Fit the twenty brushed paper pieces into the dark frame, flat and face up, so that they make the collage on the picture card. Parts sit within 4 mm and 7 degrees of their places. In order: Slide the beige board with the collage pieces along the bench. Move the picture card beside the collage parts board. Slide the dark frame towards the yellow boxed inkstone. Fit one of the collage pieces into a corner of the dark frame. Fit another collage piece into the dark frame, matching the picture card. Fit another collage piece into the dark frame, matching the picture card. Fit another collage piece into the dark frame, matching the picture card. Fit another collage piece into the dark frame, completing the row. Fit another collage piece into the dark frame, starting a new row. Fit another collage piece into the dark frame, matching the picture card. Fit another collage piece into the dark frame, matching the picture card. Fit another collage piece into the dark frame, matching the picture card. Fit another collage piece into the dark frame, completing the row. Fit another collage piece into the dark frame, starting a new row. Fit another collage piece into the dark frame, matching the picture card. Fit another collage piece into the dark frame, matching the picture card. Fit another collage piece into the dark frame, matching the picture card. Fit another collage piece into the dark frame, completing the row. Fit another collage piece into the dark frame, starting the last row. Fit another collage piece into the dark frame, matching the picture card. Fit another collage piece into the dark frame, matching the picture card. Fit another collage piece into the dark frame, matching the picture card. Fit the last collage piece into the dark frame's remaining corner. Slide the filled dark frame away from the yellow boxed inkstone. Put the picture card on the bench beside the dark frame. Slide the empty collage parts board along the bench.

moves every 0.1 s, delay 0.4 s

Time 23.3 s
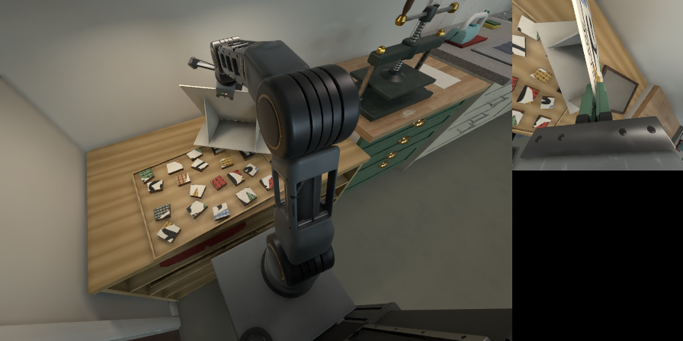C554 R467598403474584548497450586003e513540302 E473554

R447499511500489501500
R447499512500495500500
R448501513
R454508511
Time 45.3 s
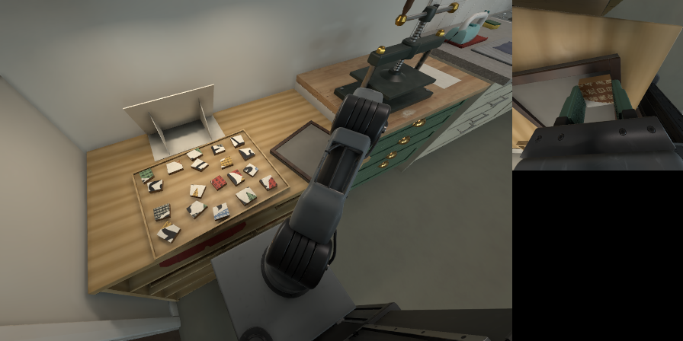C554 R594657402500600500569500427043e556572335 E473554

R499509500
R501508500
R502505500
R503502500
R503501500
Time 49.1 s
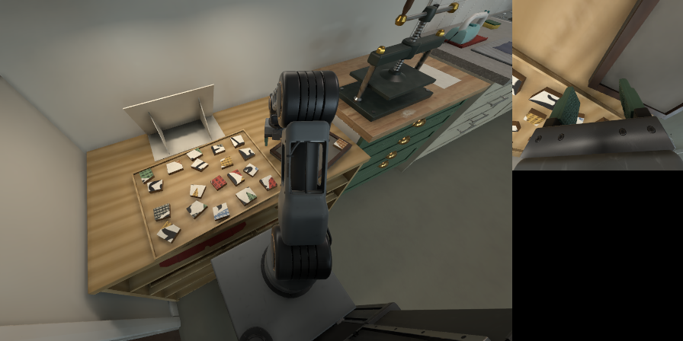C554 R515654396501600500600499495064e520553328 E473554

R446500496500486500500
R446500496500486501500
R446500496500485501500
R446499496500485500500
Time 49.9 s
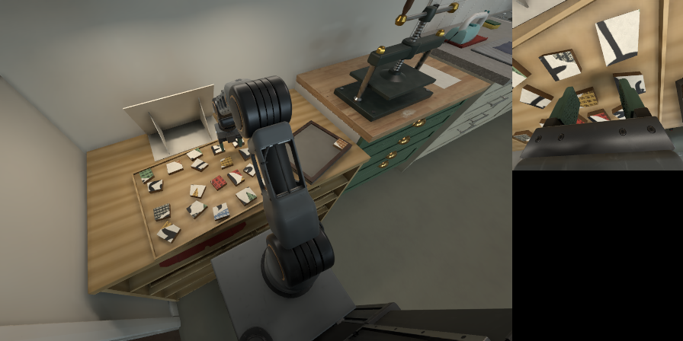C554 R468654392501600500593499538064e499558327 E473554

R454504496500487500500
R467508497500491501500
R480510498500495501500
R491507500
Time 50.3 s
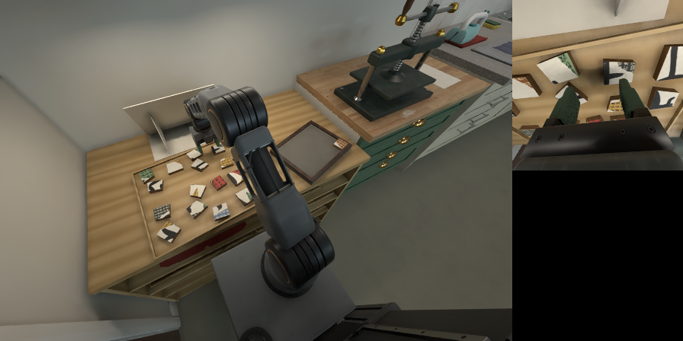C554 R445654390501600500583499556064e488565328 E473554

R497502500500499500500
R500500500
hold
hold
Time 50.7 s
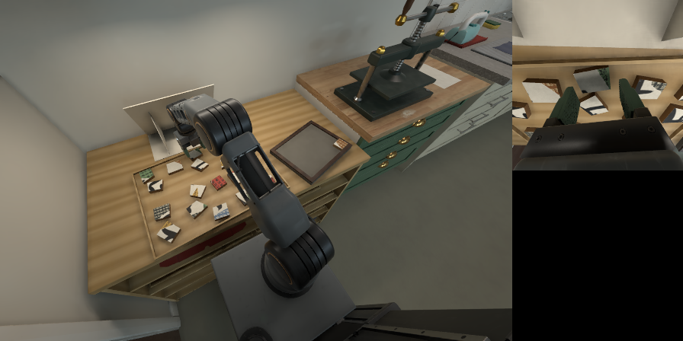C554 R434658389501600500577500564064e483571329 E473554

R498507500
R496513500
R496514500
R498510500
R500506500
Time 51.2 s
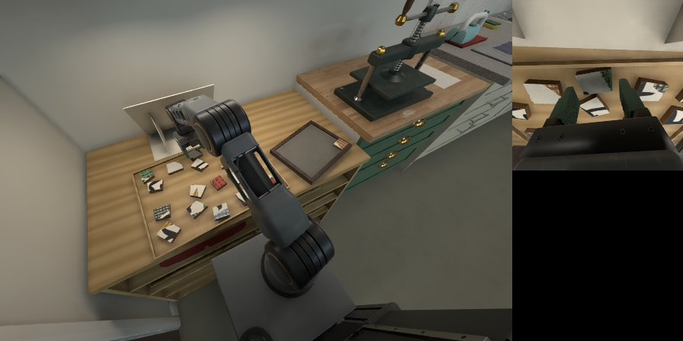C554 R434659389500600500577500564064e482572329 E473554

hold
hold
R501499500500500500489
R500500500
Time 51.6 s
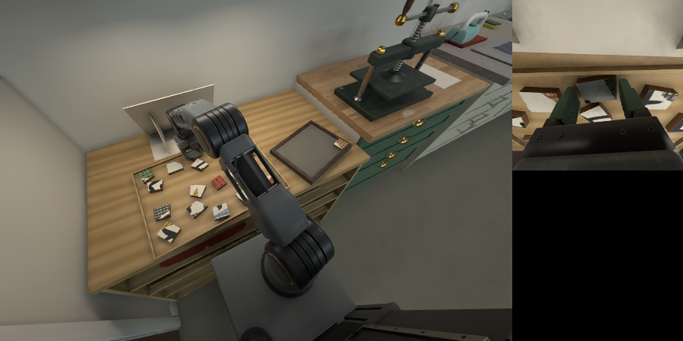C554 R433663389501600500577499564064e481575330 E473554

R500500500
hold
hold
hold
hold
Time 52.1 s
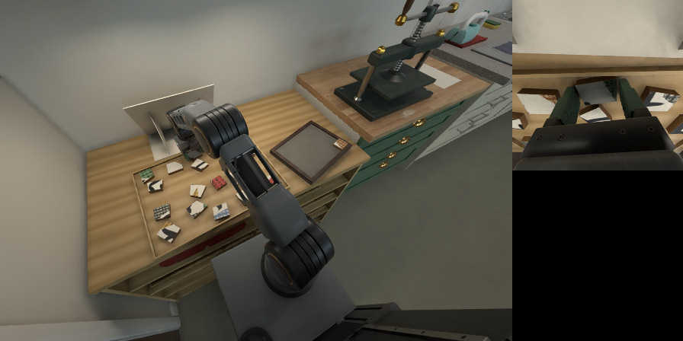C554 R433663389501600500577499564056e481575330 E473554

R500500500500500500497
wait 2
R500491500
R502482500500501500500
R511478500500506501500
R522481500500513500500
R537487501500522500500
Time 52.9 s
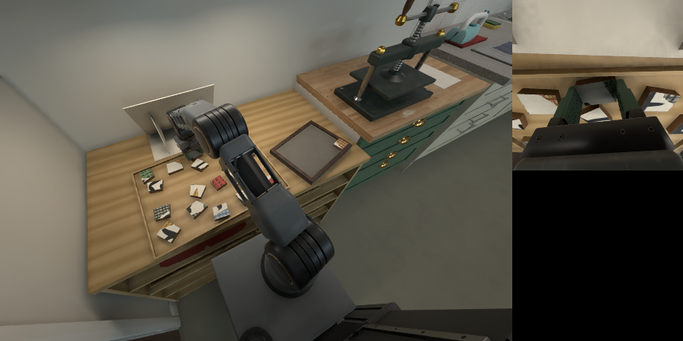C554 R433662389501600500577499564056e481574330 E473554

R549495501499528500500
R554499502499531500500
R554499502500532500500
R555500501500533500500
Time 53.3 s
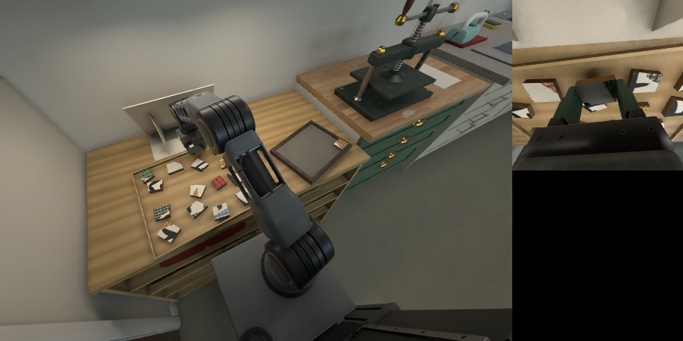C554 R442654389500600500587500549056e487566328 E473554

R556500501500533499500
R554500502500532499500
R554500502500532500500
R555500502500532500500
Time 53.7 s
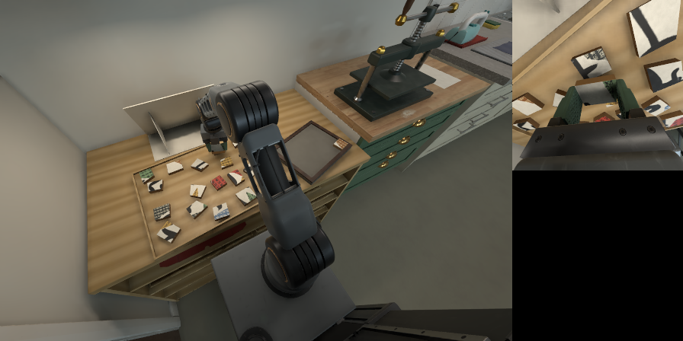C554 R469654390499600500600501496056e499558327 E473554

R556500501499532499500
R555500501500532499500
R554500502500532500500
R554500501500532500500
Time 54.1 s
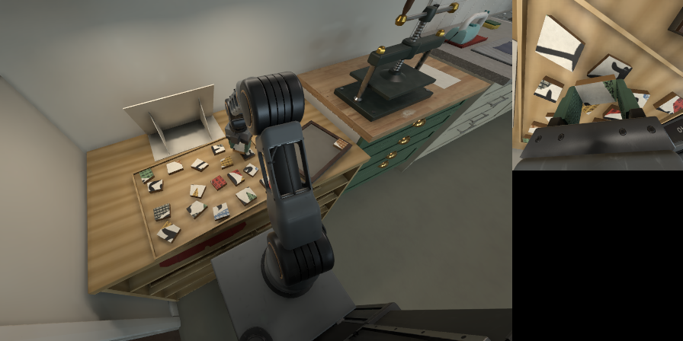C554 R493654391499600500587500450056e509553325 E473554

R555500502500532499500
R555500502500532499500
R555500502500532500500
R555500501500532500500
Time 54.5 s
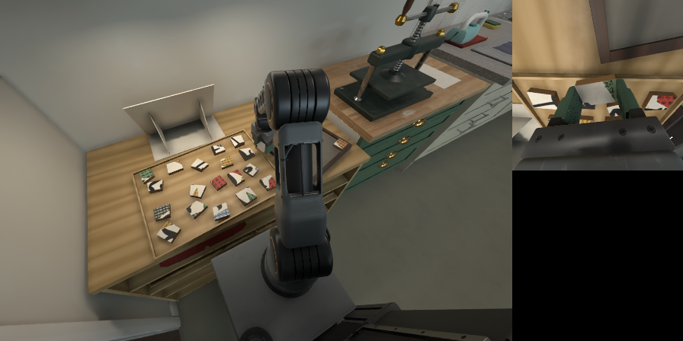C554 R516654391499600500553500415056e520551325 E473554

R555500501500532499500
R554500502500532499500
R554500502500532500500
R555499502500532500500
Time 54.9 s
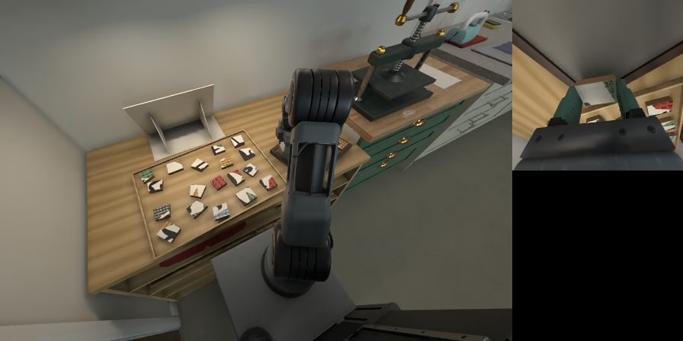C554 R540654392499600500507500400056e530552325 E473554

R554500501499532499500
R552501501499531499500
R548502501500527500500
R537504501500521500500
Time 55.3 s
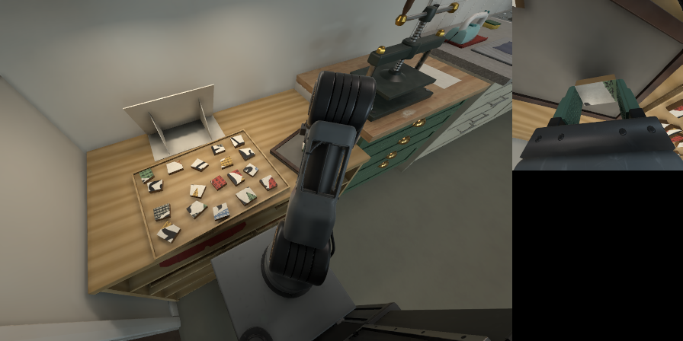C554 R561654393499600500465500406056e540555327 E473554

R524506501500514499500
R511505501500507499500
hold
hold
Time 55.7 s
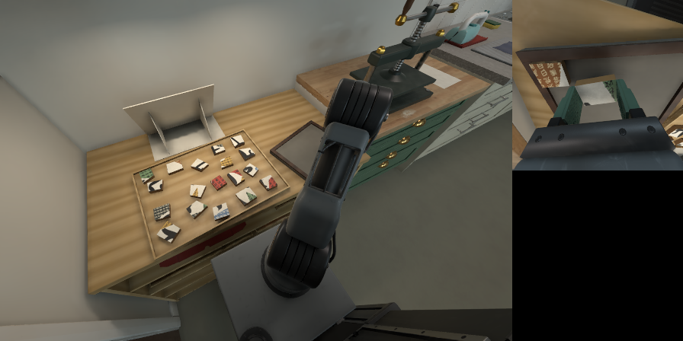C554 R582655393499600499429499429056e549560329 E473554

hold
hold
R501504500
R501508500
R502509500
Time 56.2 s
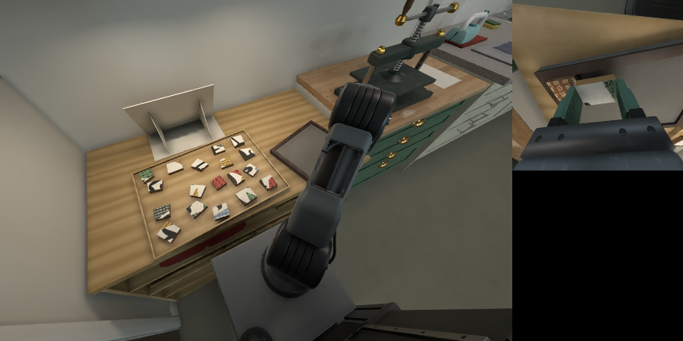C554 R584656393500600499426499432056e551561329 E473554

R502506499
R503503500
R503501500
R502501500
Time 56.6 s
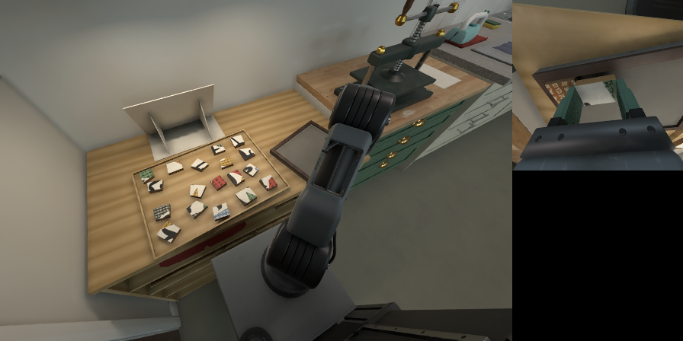C554 R584659393500600499427499432056e552563330 E473554

R502500500
hold
hold
R501500500501500500505
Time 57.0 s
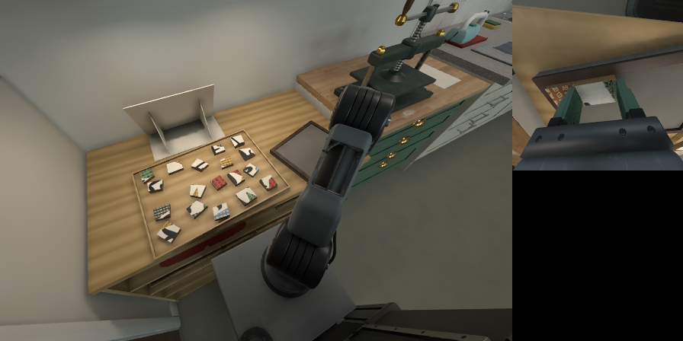C554 R585660393500600499427499432056e552563330 E473554

hold
hold
hold
hold
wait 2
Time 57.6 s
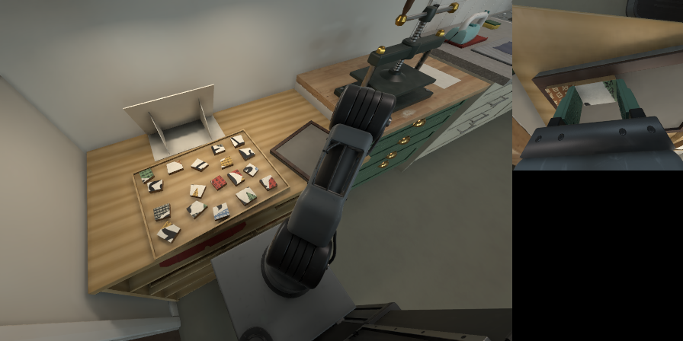C554 R585660393499600500427500432056e552563330 E473554

hold
R500492500
R498484500500499500492
R485484498500493500500
R470491495499486500500
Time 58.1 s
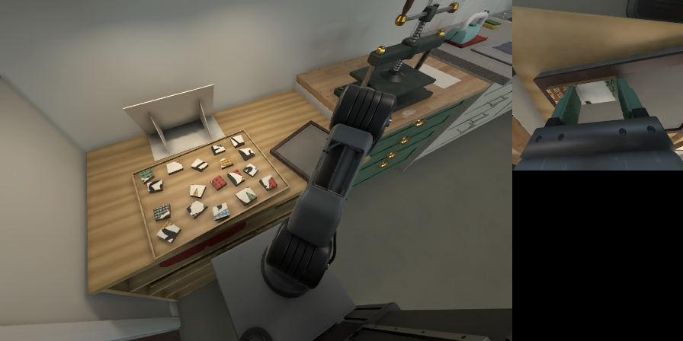C554 R585660393499600500427500432061e552563330 E473554

R457495493500481499500
R450498492500478500500
R446500491500477500500
R446501491500477500500
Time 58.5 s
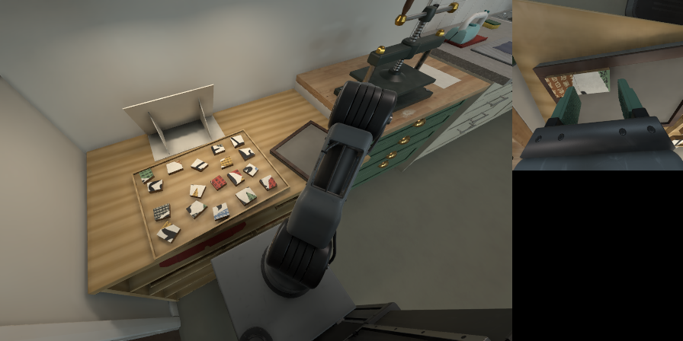C554 R579654392500600500434500425058e548559327 E473554

R446500491500476501500
R447500492499476501500
R446500492499476500500
R446500491500477500500
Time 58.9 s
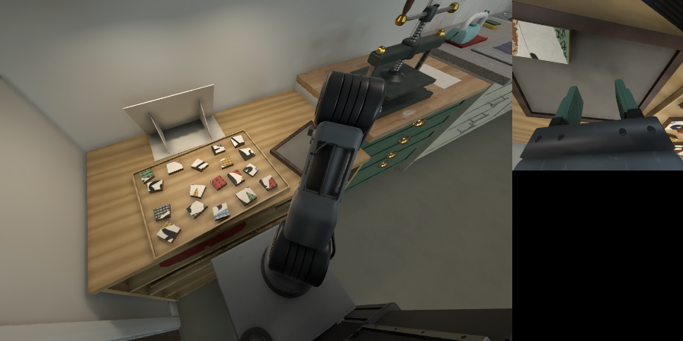C554 R556654388501600500463501407053e537552324 E473554

R446499491500477501500
R447500492500476501500
R446500492500476501500
R446500491500477500500
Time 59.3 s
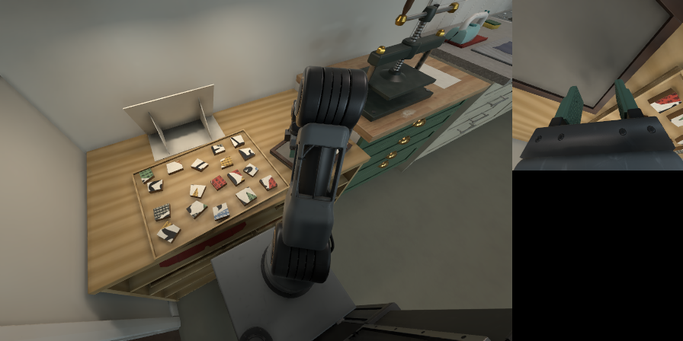C554 R531654384501600500502500400053e528548321 E473554

R447500492500477500500
R446500492500476501500
R446500492499476501500
R446500492499476501500
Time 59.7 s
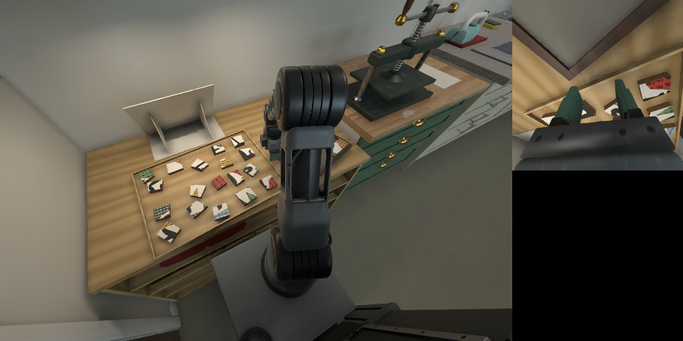C554 R510654380501600500533500406053e518547318 E473554

R446500492500477501500
R446500492500477500500
R446500492500476500500
R447500492500476501500
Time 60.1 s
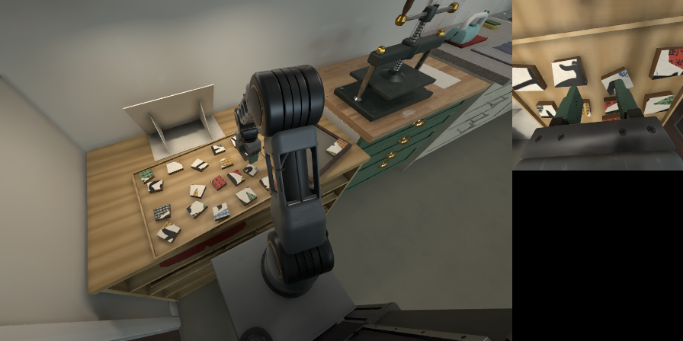C554 R487654377500600500564499423053e509548317 E473554

R446500492500476501500
R446500492500477501500
R446500492500477500500
R446500491500477500500
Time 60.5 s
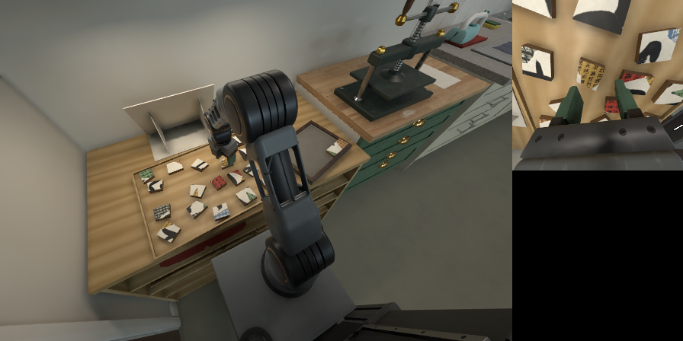C554 R461654372501600500589500455053e499550317 E473554

R447500491500477501500
R447500492499476501500
R446500492500476500500
R446500492500476500500
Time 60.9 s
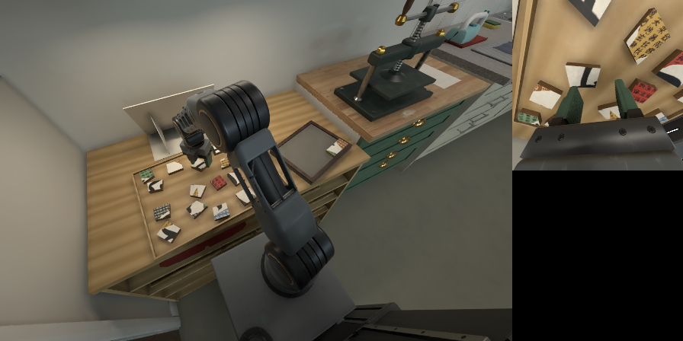C554 R441654369501600500599499483053e488556317 E473554

R447500491500476501500
R448500492500477501500
R450502492500478501500
R454504492500480500500
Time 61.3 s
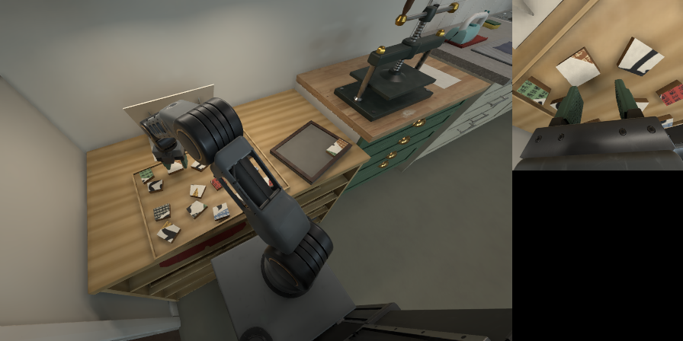C554 R417654365501600500598499520053e476566317 E473554

R467508495500486500500
R480511497500491501500
R491508499
R497503500
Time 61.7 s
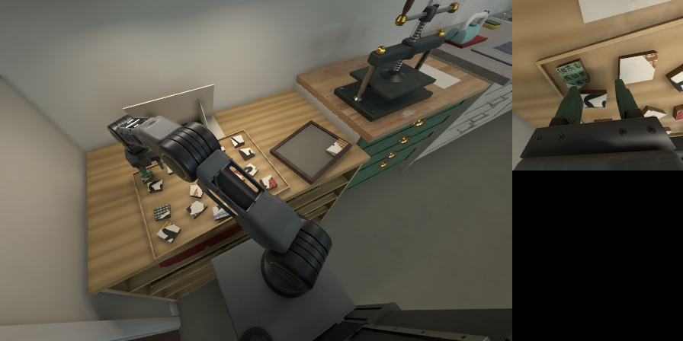C554 R396655362501600500586499551053e464581317 E473554

hold
R501500501500500500500
hold
R500500500
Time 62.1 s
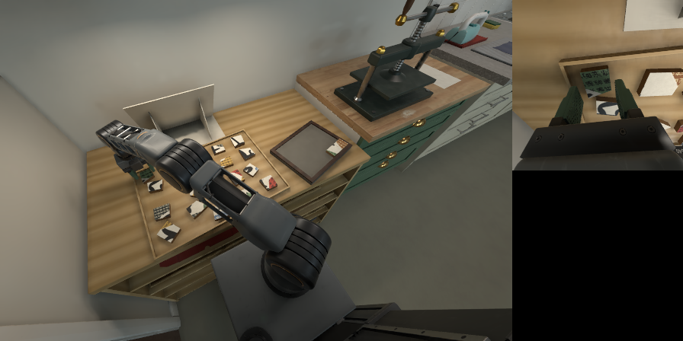C554 R390658361500600500582500557053e461589317 E473554

hold
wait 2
R499499500500501500500
hold
hold
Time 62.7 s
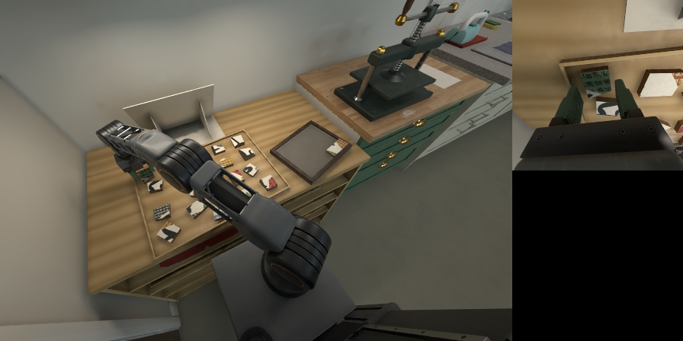C554 R390658361500600500582500557053e461589317 E473554

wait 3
R500508501
R500515501
R500516500
R500511500
R500506500
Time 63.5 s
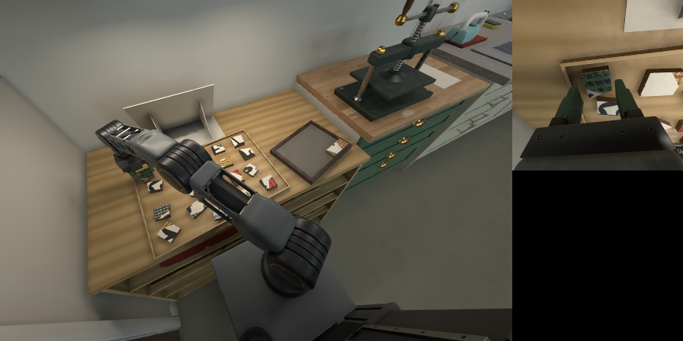C554 R390659361500600500582500557053e460590317 E473554

hold
hold
R500500500500500500490
R500500500
